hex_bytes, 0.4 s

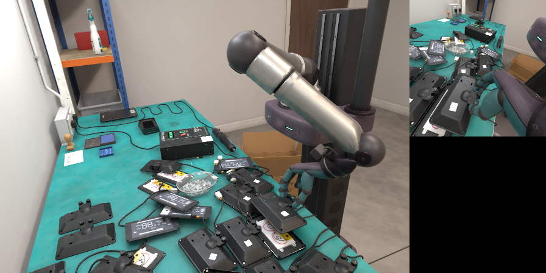R 200 483 616, -42 90 -14, -36 -2 93, 29, tips 15 20 124, 24 64 125, 6 65 125, -10 43 56, -22 42 51. Camera 554, -3 41 91, 100 7 0

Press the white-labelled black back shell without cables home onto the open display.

8306EE90B800800800D97800800800800800800800800800800800800800800800
